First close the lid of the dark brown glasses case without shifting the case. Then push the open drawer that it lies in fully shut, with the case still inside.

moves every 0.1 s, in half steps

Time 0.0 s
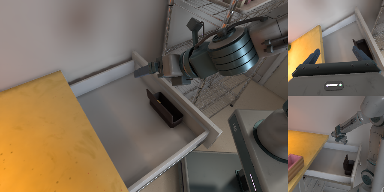C550 R507584343443568547582540542110e615497316

R500500500500500500460
R504512501500498494460
R509530506500496485468
R513552510499494476500
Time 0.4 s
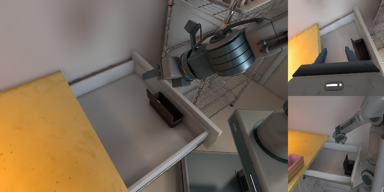C550 R509588344447571546583534544060e613497316

R517568511498494467500
R521578513498492461500
R523580513498490461500
R523582513498490461500
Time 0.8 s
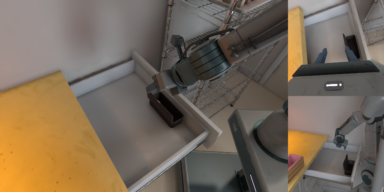C550 R513603346464583542587513548060e603498316

R523580513498492461500
R521580513498492461500
R523580513498492461500
R522570511499492465500
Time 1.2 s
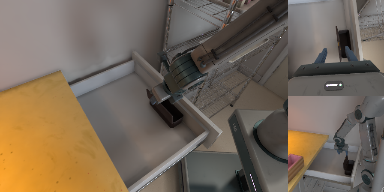C550 R517619349486591540584490553060e587502318

R516556508498494471500
R509534506498496482500
R504516501
R502502501
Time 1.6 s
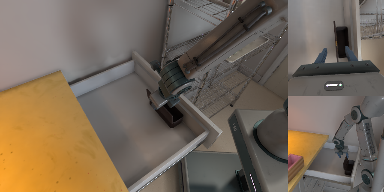C550 R519626350495592539581481555060e579505320

hold
hold
R495520513500500500470
R492540525
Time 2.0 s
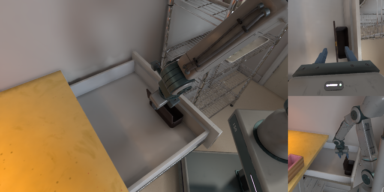C550 R518628351495592539581481555042e578505320

R491552533
R495544530
R497526518
hold
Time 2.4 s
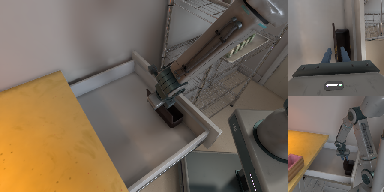C550 R517635356495592539581481555030e570510322

R500502500
hold
R500500500
R500500500500500500470
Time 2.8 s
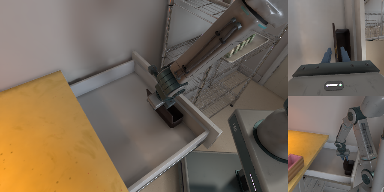C550 R517635356495592539581481555027e570510322

hold
hold
hold
R501498503498500506500
R507498505490500513500
